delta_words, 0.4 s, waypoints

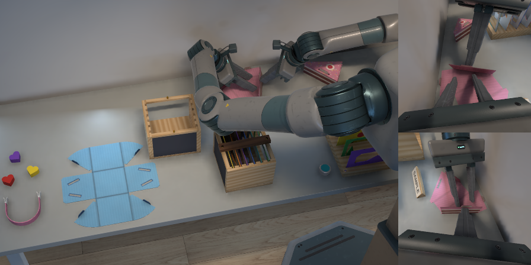R 235 1606 1470, -46 86 23, 27 -12 96, 0. L 188 1640 1484, 68 72 16, 23 0 -97, 46. Base. Camera 1658, 0 79 61, 100 0 0

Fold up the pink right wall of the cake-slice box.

R left 4 down 1 away 1 tipleft 1 L right 3 down 6 near 1 tipaway 0 B500500500
